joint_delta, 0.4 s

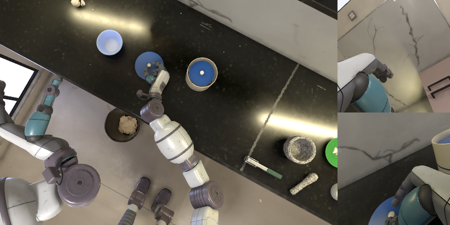R joints 66 -4 -67 73 -11 -53 126, 800 367 40, 37 74 -56, 90 -44 0, 13, tips 21 35 153, 23 82 155, 9 54 93. L joints 25 141 15 139 -116 106 31, 516 463 662, 85 52 -6, 52 -85 10, 119, tips 21 13 152, 30 -130 154, 6 -130 154. Torso joints 490. Camera 589 143 1158, 5 3 -100, 48 -87 0

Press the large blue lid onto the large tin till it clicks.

R523498464474508511543490t500507500i501492500m500500500 L500499499500499499499500
